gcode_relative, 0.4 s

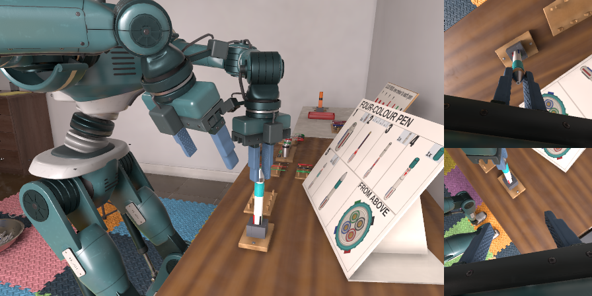R 409 -267 233, 22 46 -86, 91 -42 0, 80. L 464 -111 147, 0 2 -100, 67 74 1, 18. Base. Camera 569 -702 377, -29 91 -28, 95 30 -1

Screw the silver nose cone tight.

T2 G91 G1 X0.0 Y0.0 Z0.0 A-0.2 B0.1 C-4.8 S33.5
